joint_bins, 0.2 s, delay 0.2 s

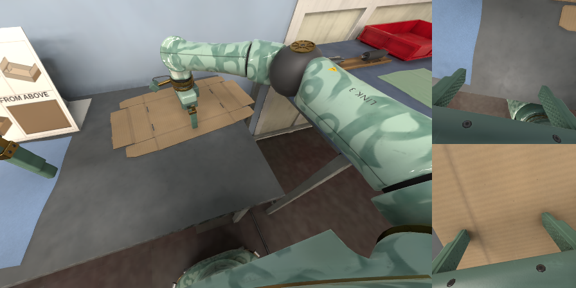R joints 110 6 -99 57 126 -100 -18, 658 -43 15, 0 1 -100, 99 15 0, 109. L joints 131 70 -91 127 152 -126 101, 433 297 158, 0 0 -100, -4 -100 0, 110. Torso joints 139. Base. Head -17 54. Camera 234 -21 398, 56 -17 -81, -29 -96 0

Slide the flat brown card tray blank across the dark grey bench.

130 132 126 144 127 130 141 255 120 120 132 122 123 130 108 255 128 128 128 128 128 128
